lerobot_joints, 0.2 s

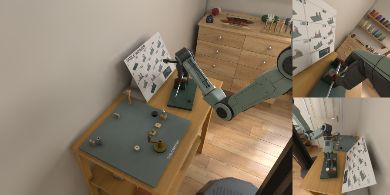R joints 32 23 98 -33 -94 46, 536 -401 128, 1 -7 -100, 4 -100 7, 9, tips 19 36 149, 21 77 150, 8 52 81, -13 50 73. Torso joints 673. Base. Camera 332 761 976, 26 -70 -66, -94 -34 -2
{"j1.pos": 31.5, "j2.pos": 22.6, "j3.pos": 98.3, "j4.pos": -32.9, "j5.pos": -94.1, "j6.pos": 45.7, "grip.pos": 8, "thumb_x.pos": 18.9, "thumb_y.pos": 36.2, "thumb_z.pos": 148.6, "index_x.pos": 20.5, "index_y.pos": 77.4, "index_z.pos": 150.5, "middle_x.pos": 8.1, "middle_y.pos": 51.9, "middle_z.pos": 80.7, "ring_x.pos": -13.3, "ring_y.pos": 49.8, "ring_z.pos": 72.7, "t1.pos": 672.7, "forward.pos": 0.0, "left.pos": 0.0, "turn_left.pos": 0.0}

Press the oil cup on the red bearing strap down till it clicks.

{"j1.pos": 32.1, "j2.pos": 23.2, "j3.pos": 99.7, "j4.pos": -32.0, "j5.pos": -95.0, "j6.pos": 45.0, "grip.pos": 9, "thumb_x.pos": 19.0, "thumb_y.pos": 35.5, "thumb_z.pos": 148.6, "index_x.pos": 20.3, "index_y.pos": 77.2, "index_z.pos": 150.4, "middle_x.pos": 8.1, "middle_y.pos": 51.9, "middle_z.pos": 84.7, "ring_x.pos": -13.3, "ring_y.pos": 48.8, "ring_z.pos": 78.7, "t1.pos": 672.7, "forward.pos": 0.0, "left.pos": 0.0, "turn_left.pos": 0.0}
